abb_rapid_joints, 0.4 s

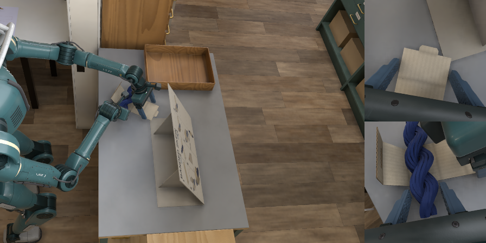R joints 39 1 -48 82 -147 68 -5, 524 110 26, 37 52 -77, 82 -57 1, 53. L joints 58 17 -53 60 -127 69 -4, 649 107 19, 35 -25 -90, -58 -81 0, 92. Torso joints 370. Base. Camera 291 -816 1448, 29 48 -83, 95 -24 19
T_ROB_R: MoveAbsJ [38.9,0.6,-48.2,82.2,-147.3,68.2,-5.1], vmax, fine, tool0;
T_ROB_R: g_MoveTo 52.8;
T_ROB_L: MoveAbsJ [57.9,16.9,-53.4,60.2,-127.3,68.7,-4.4], vmax, fine, tool0;
T_ROB_L: g_MoveTo 92.3;
Set_torso [370.5];
Set_base [0.0,0.0,0.0];

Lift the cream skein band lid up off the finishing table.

T_ROB_R: MoveAbsJ [38.9,0.7,-48.2,82.2,-147.2,68.1,-5.2], vmax, fine, tool0;
T_ROB_R: g_MoveTo 43.4;
T_ROB_L: MoveAbsJ [58.1,16.4,-53.6,59.0,-127.2,68.7,-4.8], vmax, fine, tool0;
T_ROB_L: g_MoveTo 101.0;
Set_base [0.0,-0.1,0.0];
